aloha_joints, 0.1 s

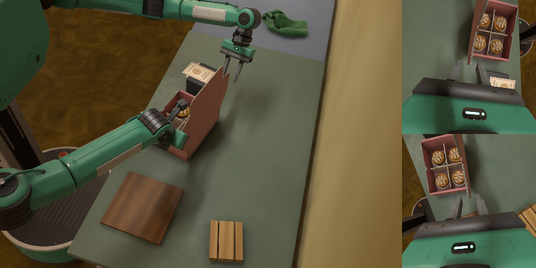R joints 90 28 -99 92 -83 51 -18, 645 -1 191, 12 49 -86, 98 -22 1, 33. L joints 65 36 -45 58 87 -101 94, 721 328 192, -10 -48 -87, -98 22 -1, 36. Torso joints 697. Base. Camera 886 -640 1113, -15 59 -79, 95 31 4
[1.130, 0.636, -0.787, 1.020, 1.519, -1.764, 1.635, 0.33, 1.567, 0.494, -1.729, 1.599, -1.441, 0.891, -0.306, 0.30, 0.697, 0.000, 0.000, 0.000]

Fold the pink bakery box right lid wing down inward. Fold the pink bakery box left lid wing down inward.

[1.095, 0.627, -0.787, 1.038, 1.510, -1.732, 1.642, 0.30, 1.537, 0.463, -1.738, 1.566, -1.460, 0.869, -0.307, 0.28, 0.697, 0.000, 0.000, 0.000]
